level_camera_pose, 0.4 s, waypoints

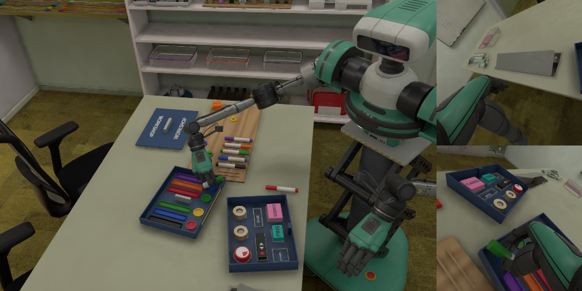R -94 1145 1197, 18 98 3, 16 0 -99, 16, tips 15 30 124, 24 61 126, 6 61 125, -10 40 63, -21 39 57. L 307 951 685, -1 100 0, 79 1 62, 96, tips 15 12 123, 21 -106 124, 4 -106 125, -13 -107 122, -28 -104 102. Base. Camera 1196, -4 63 78, 100 6 0
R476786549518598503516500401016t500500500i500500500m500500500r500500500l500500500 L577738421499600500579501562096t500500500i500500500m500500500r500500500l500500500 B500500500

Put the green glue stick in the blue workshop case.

R477781549518598503516500401001t501514496i499491497m499493497r500500497l501501497 L577738421500600500579500562096 B500500501
